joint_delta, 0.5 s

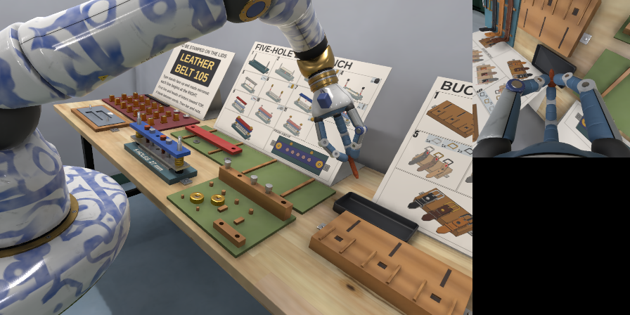R joints 37 57 55 75 -81 87 -56, 614 -226 142, -1 -60 -80, 12 79 -60, 10, tips 0 -11 146, 11 6 146, -14 8 147. Torso joints 496. Base. Camera 29 -448 386, 66 61 -44, 72 -69 10

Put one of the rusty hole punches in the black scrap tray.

R460596420386404452439490t500506497i489496494m512494494 B500500500
